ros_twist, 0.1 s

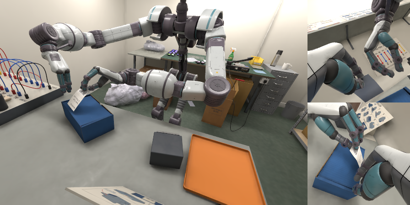R 821 -228 159, 1 1 -100, 31 95 1, 8, tips 22 43 153, 29 72 155, 6 72 154. L 783 -118 183, 84 -18 -50, -49 11 -86, 0, tips 21 -50 153, 30 -67 154, 5 -66 155. Base. Camera 1118 454 491, -74 -44 -51, -55 83 9

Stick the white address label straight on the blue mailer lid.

right_twist: {linear: {x: 0.000, y: 0.000, z: 0.000}, angular: {x: 0.00, y: 0.00, z: 0.00}}
right_gripper: {position: 0.008}
right_thumb: {thumb_x: 0.000, thumb_y: 0.000, thumb_z: 0.000}
right_index: {index_x: 0.000, index_y: 0.000, index_z: 0.000}
right_middle: {middle_x: 0.000, middle_y: 0.000, middle_z: 0.000}
left_twist: {linear: {x: -0.010, y: -0.003, z: -0.062}, angular: {x: 0.00, y: 0.00, z: -0.04}}
left_gripper: {position: 0.001}
left_thumb: {thumb_x: 0.000, thumb_y: 0.000, thumb_z: 0.000}
left_index: {index_x: 0.000, index_y: 0.000, index_z: 0.000}
left_middle: {middle_x: 0.000, middle_y: 0.000, middle_z: 0.000}
cmd_vel: {linear: {x: 0.000, y: 0.000}, angular: {z: 0.00}}
